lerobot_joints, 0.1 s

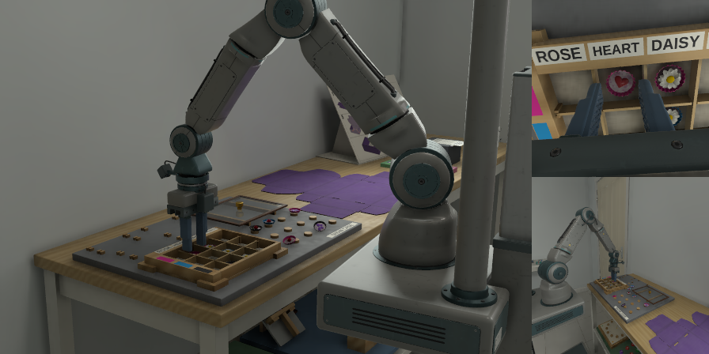R joints -18 33 -10 112 10 35 8, 520 81 856, -1 0 -100, -12 -99 0, 34. Torso joints 498. Base. Camera -314 1274 1374, 47 -85 -25, -87 -48 0
{"j1.pos": -18.0, "j2.pos": 33.3, "j3.pos": -10.1, "j4.pos": 112.5, "j5.pos": 9.9, "j6.pos": 35.3, "j7.pos": 8.4, "grip.pos": 31, "t1.pos": 497.6, "forward.pos": 0.0, "left.pos": 0.0, "turn_left.pos": 0.0}

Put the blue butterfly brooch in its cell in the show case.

{"j1.pos": -17.4, "j2.pos": 31.9, "j3.pos": -10.8, "j4.pos": 112.1, "j5.pos": 10.1, "j6.pos": 36.8, "j7.pos": 9.0, "grip.pos": 36, "t1.pos": 497.6, "forward.pos": 0.0, "left.pos": 0.0, "turn_left.pos": 0.0}
